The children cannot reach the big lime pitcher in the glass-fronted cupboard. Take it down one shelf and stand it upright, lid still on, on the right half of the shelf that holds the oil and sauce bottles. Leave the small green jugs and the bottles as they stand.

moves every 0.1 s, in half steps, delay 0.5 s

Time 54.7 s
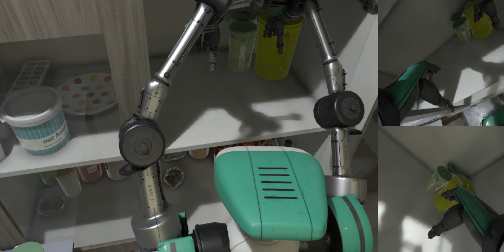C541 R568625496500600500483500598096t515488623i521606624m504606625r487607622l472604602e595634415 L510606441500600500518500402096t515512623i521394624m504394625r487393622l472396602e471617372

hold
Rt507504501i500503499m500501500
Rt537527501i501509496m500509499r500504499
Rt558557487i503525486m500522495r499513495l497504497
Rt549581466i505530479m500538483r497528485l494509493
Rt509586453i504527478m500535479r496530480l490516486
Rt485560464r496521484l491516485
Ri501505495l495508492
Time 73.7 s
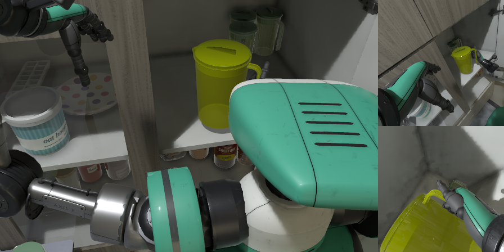C541 R537634461436468570576490565000t564596579i522546567m505547563r488546559l470545553e611695377 L454572383527594519482524405096t515512623i521394624m504394625r487393622l472396602e414614342

R461496440500458500500
R462498436500460500500
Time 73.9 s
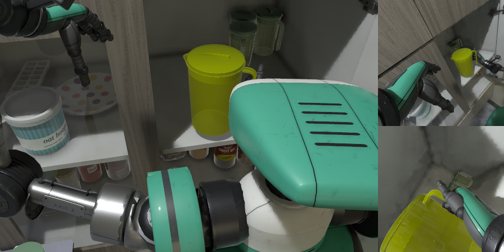C541 R531634455426468560565491575000t564596579i522546567m505547563r488546559l470545553e615694376 L454572382527594519482524405096t515512623i521394624m504394625r487393622l472396602e414614342

R462510430500464500500
R464530422500472500500
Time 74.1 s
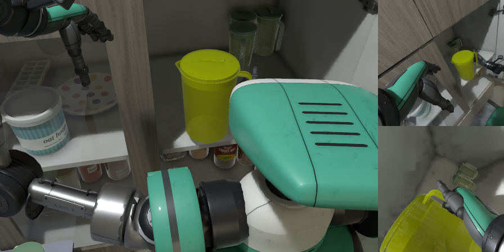C541 R526633449419468549554490584000t564596579i522546567m505547563r488546559l470545553e618693376 L454572382527594519482524405096t515512623i521394624m504394625r487393622l472396602e414614342

R468548426
R479554439500502502500
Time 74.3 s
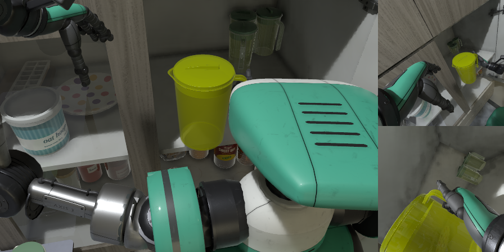C541 R521633442412468536541490591000t564596579i522546567m505547563r488546559l470545553e621692376 L454572382527594519482524405096t515512623i521394624m504394625r487393622l472396602e414614342

R488558457500514502500r500501498
R494562468500520500500
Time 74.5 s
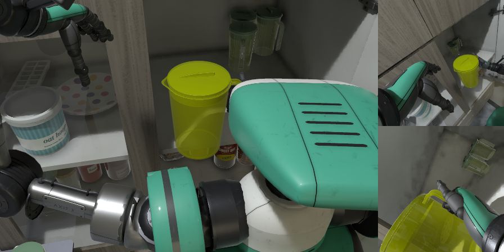C541 R517633435408468523528490596000t564596579i522546567m505547563r488546559l470545553e624690377 L454572383527594519482524405096t515512623i521394624m504394625r487393622l472396602e414614342

R499568478500520500500
R503580486500518502500
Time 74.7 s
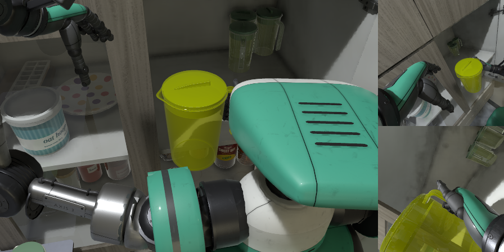C541 R513636427406468513517490598000t564596579i522546567m505547563r488546559l470545553e625691374 L454572383527594519482524405096t515512623i521394624m504394625r487393622l472396602e414614342

R508594494500514502500
R512604497500510502500
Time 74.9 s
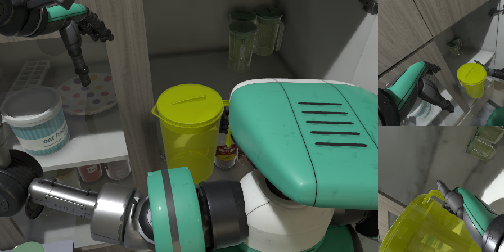C541 R511642420406468513517490598000t564596579i522546567m505547563r488546559l470545553e624694366 L454572383527594519482524405096t515512623i521394624m504394625r487393622l472396602e414614342

R518608501
R522610501
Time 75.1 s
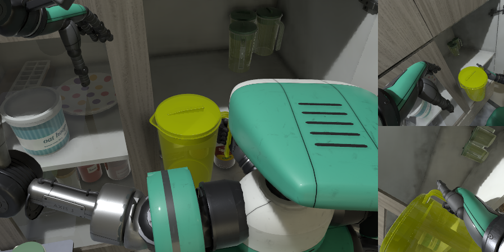C541 R510648417407468520524490597000t564596579i522546567m505547563r488546559l470545553e621697356 L454572382527594519482524405096t515512623i521394624m504394625r487393622l472396602e414614342

R526608501
R530608496498500500500
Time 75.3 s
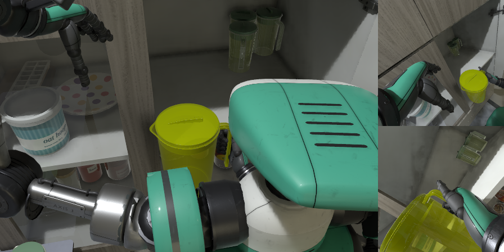C541 R510656415409468526530490595000t564596579i522546567m505547563r488546559l470545553e620697349 L454572382527594519482524405096t515512623i521394624m504394625r487393622l472396602e414614342

R534606496
R538606500
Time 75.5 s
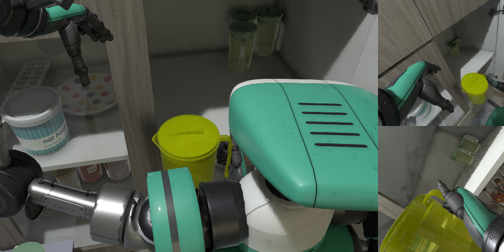C541 R511667415410468530534490593000t564596579i522546567m505547563r488546559l470545553e622697348 L454572382527594519482524405096t515512623i521394624m504394625r487393622l472396602e414614342

R543602510500502500500
R547596523500504500500
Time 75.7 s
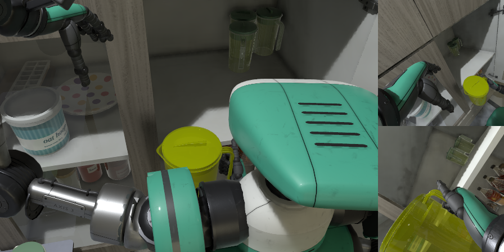C541 R514679415410468530535490593000t564596579i522546567m505547563r488546559l470545553e625695350 L454572382527594519482524405096t515512623i521394624m504394625r487393622l472396602e414614342

R546590541498508502500
R546578562498512502500
